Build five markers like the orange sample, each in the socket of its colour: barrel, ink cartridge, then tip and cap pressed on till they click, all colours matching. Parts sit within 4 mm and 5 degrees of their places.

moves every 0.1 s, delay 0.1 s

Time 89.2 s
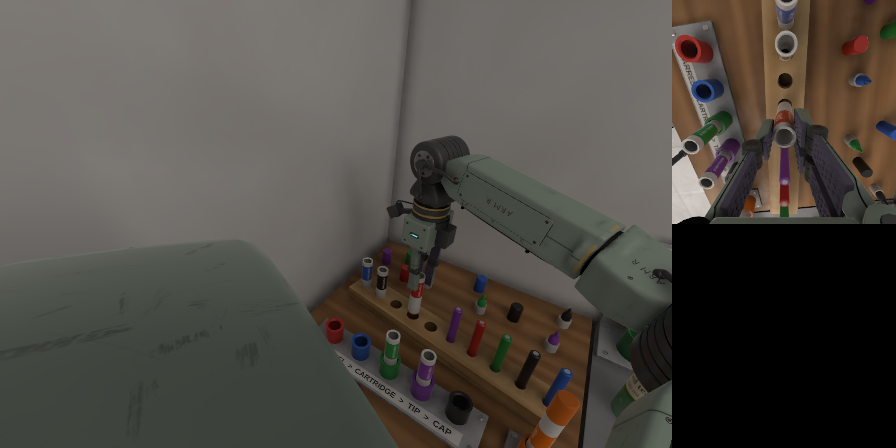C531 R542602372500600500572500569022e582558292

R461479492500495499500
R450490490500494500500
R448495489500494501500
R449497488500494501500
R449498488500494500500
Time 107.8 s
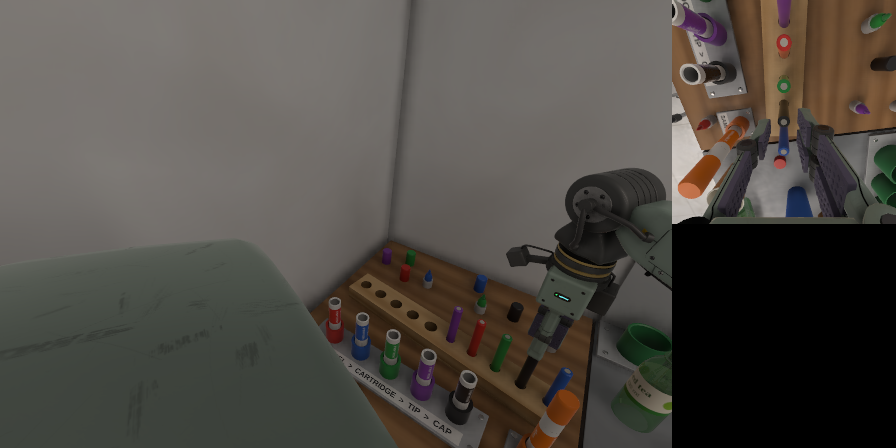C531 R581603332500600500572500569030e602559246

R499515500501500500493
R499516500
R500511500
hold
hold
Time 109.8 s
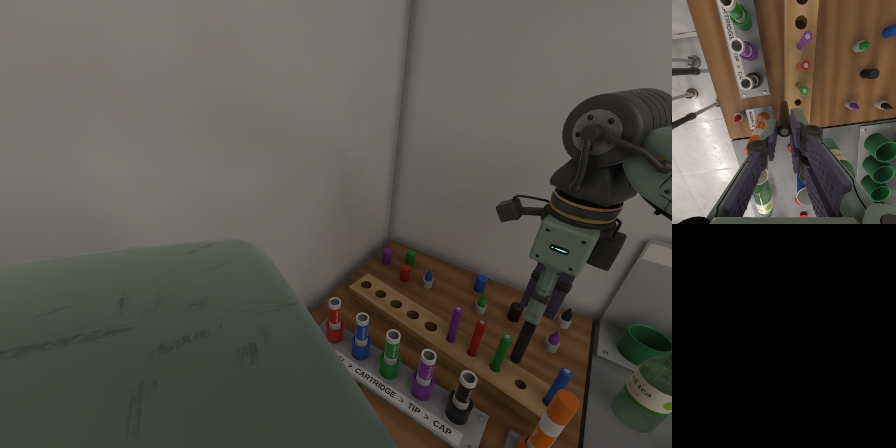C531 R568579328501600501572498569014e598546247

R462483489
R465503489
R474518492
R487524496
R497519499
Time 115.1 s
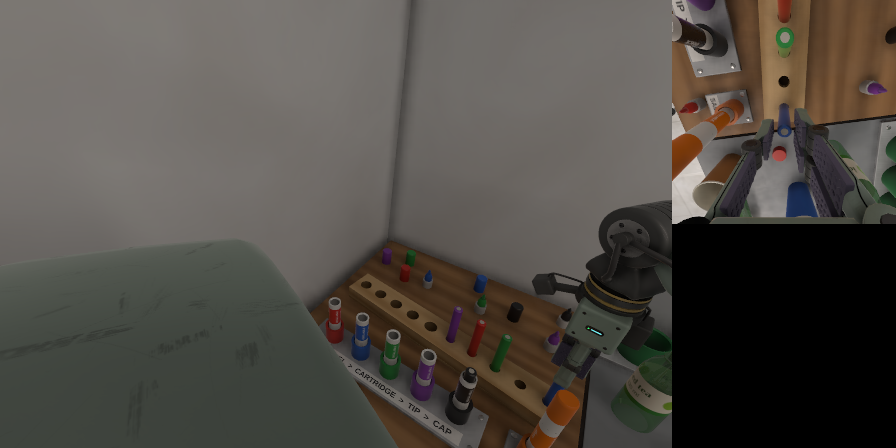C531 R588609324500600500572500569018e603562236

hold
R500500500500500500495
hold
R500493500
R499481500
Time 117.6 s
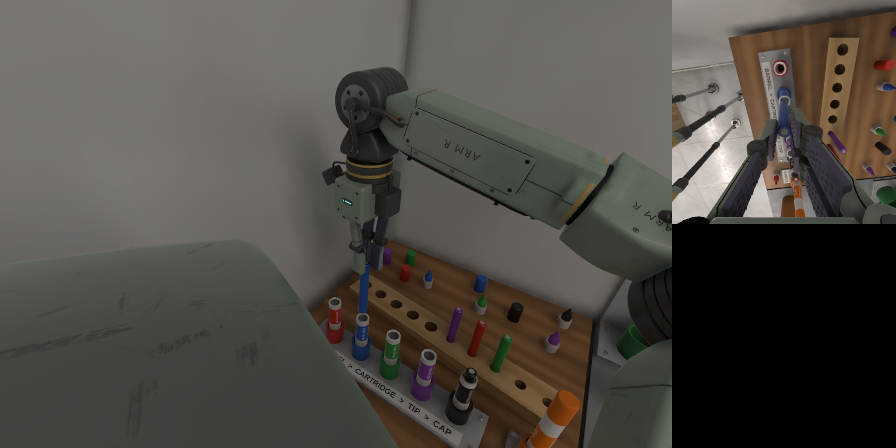C531 R512581353501600500572500569014e574542291

R500503500
hold
hold
R501503500
R501507500
R501515500
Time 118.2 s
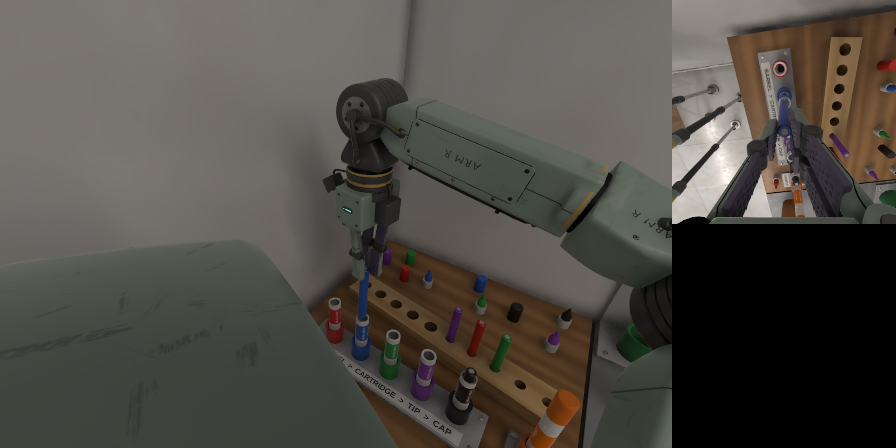C531 R512582353500600500572500569014e574543291

R500523500
R500535500
R501543501
R501542500
R500534500
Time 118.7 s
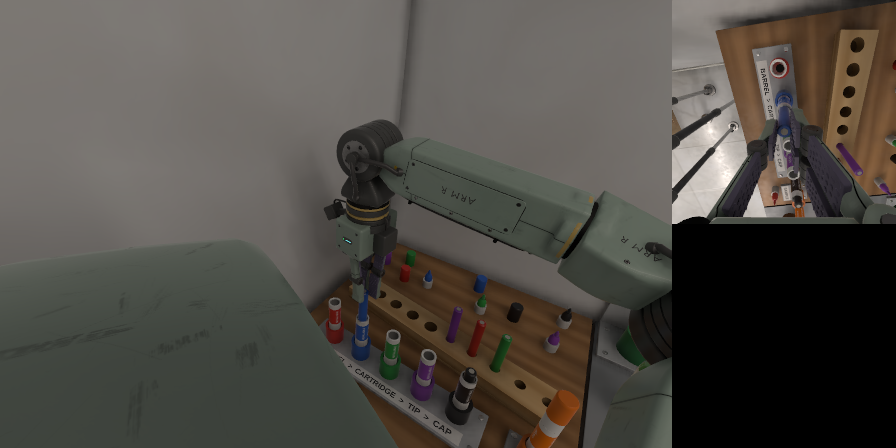C531 R513597353501600500572500569014e577549292

R500522500
R500511500
R500505500
hold
hold
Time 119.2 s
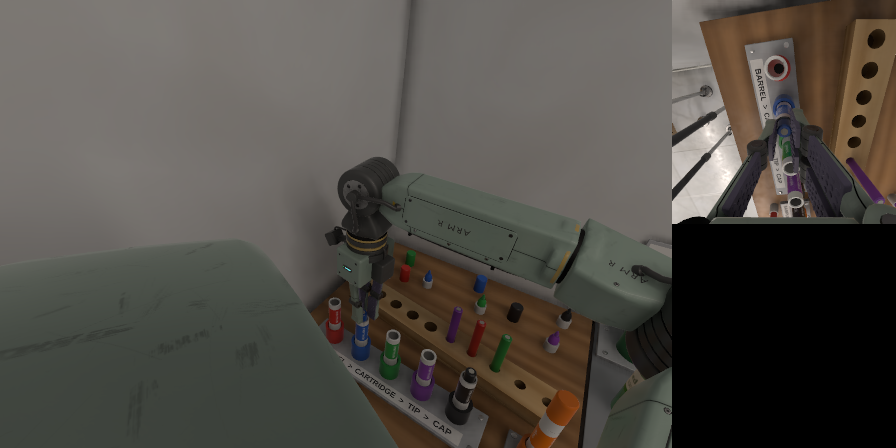C531 R513608353500600500572499569014e579554293

R500501500500500500516
hold
R500501500
hold
hold
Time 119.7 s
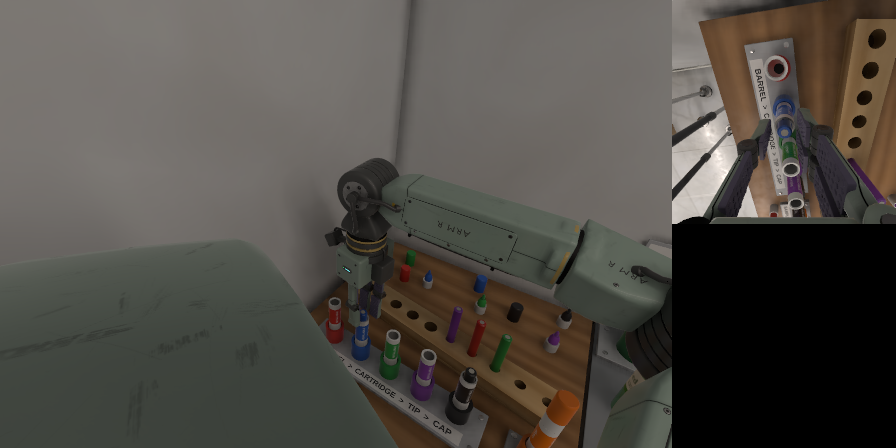C531 R513608353500600500572499569030e579554293

hold
R500494500
R500483500
R507476500
R519475501
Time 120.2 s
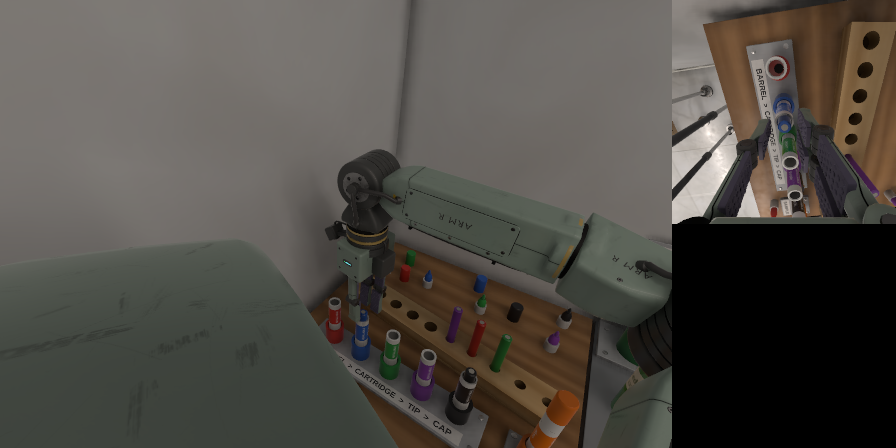C531 R514602353500600501572499569030e579551292

R533484503
R544496504
R550505503
R551508503
R550508504
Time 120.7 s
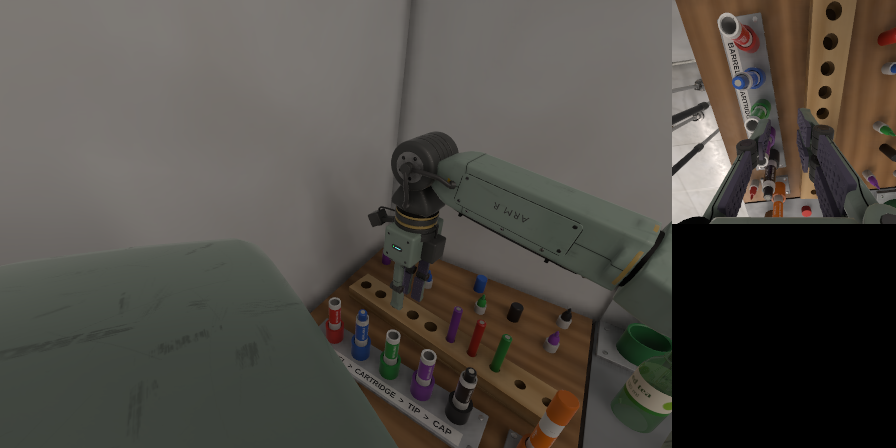C531 R534599354500600500572500569030e586552284

R550507504
R545506503
R536506502
R522504502
hold
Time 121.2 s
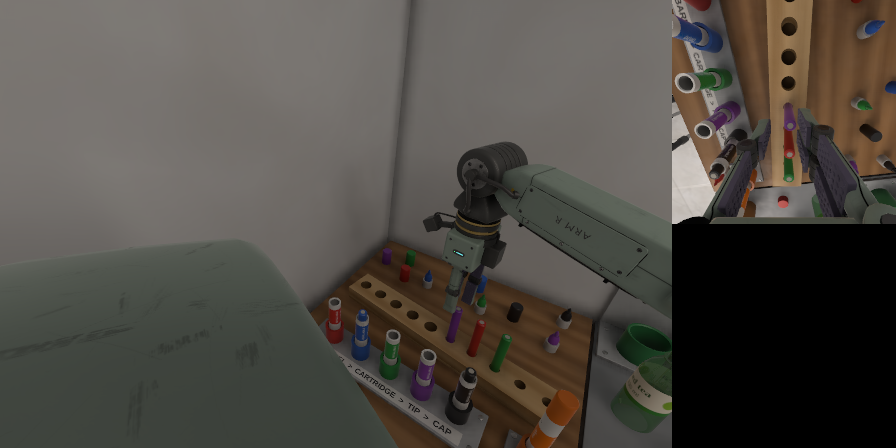C531 R557603356500600500572500569030e593557274

R502500500
hold
hold
R499508500
R499515500500500500493e502510502
R499516500
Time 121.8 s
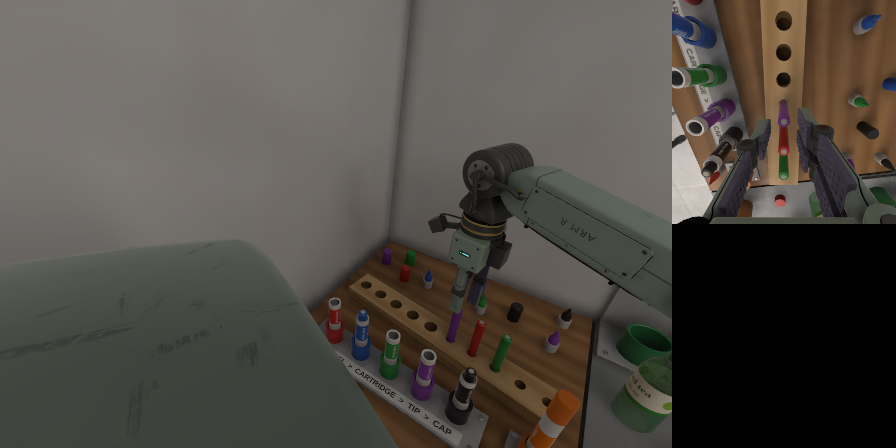C531 R558604356500600500572499569030e593557274

R500511501
R500505500
hold
hold
R500500500500500500489
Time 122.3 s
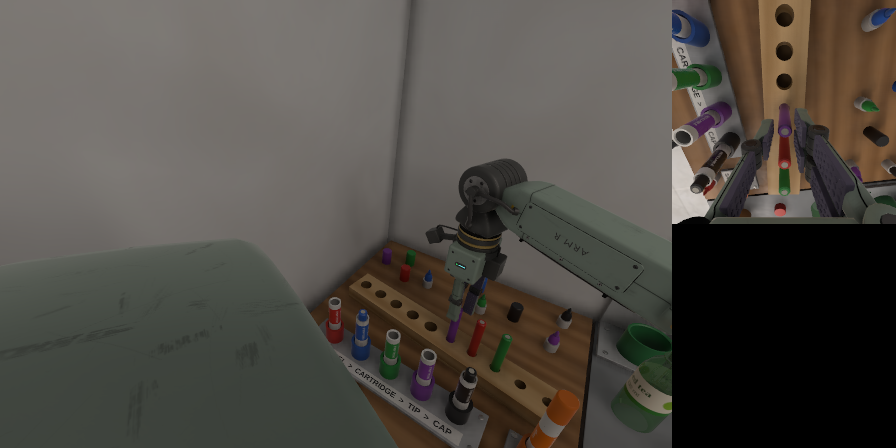C531 R558609356500600500572500569023e594560274

hold
hold
hold
R500500500499500500495
hold
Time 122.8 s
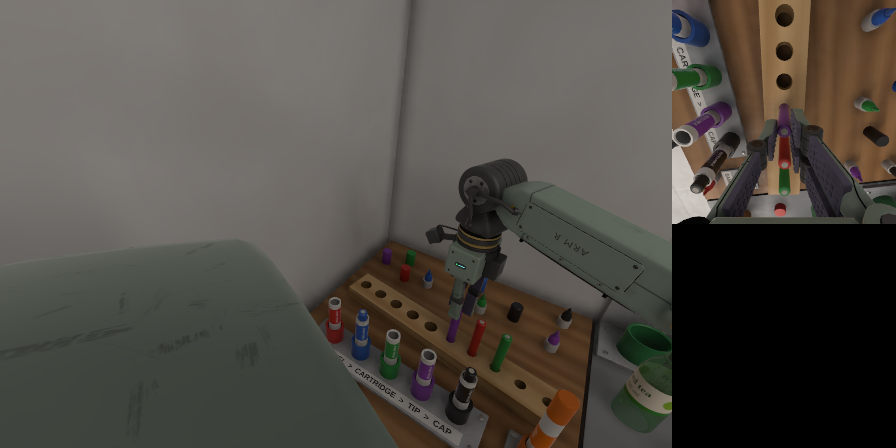C531 R558609356500600500572500569014e594560274

R500498500
R500487500
R500472500
R498457499
R496449495
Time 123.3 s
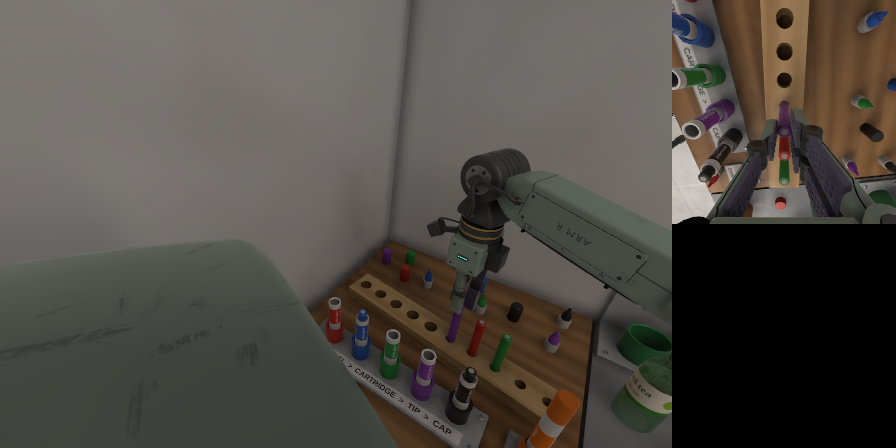C531 R558601356500600500572500569014e592555275

R487450484
R478458473
R472461467
R471466465
R470481464
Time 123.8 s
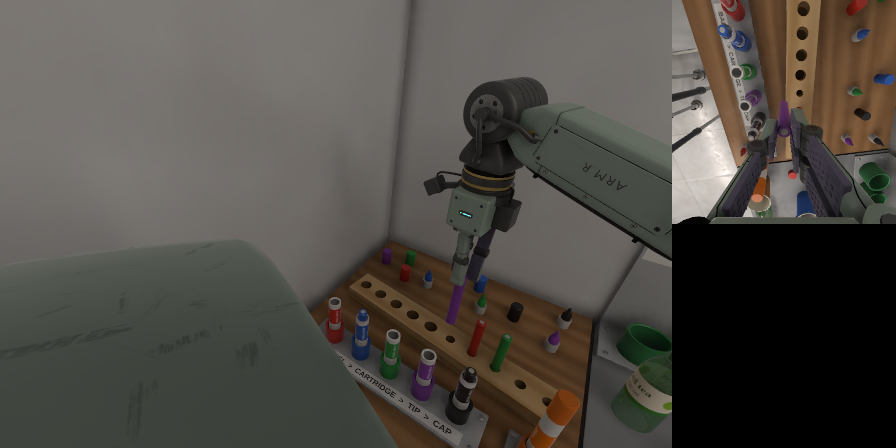C531 R549579346501600500572499569014e590545270

R473499466
R482516477
R492526491
R499520499
R500509500
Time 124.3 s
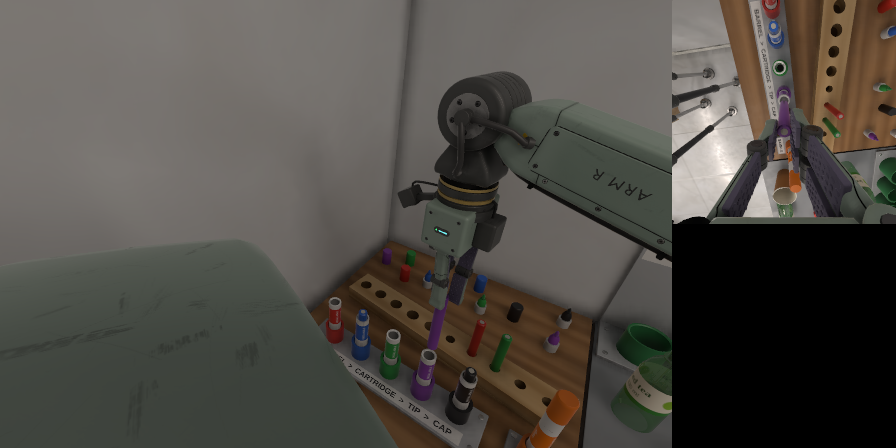C531 R538581333501600499572500569014e592543265

hold
R500500500
hold
R500503500
R500507500
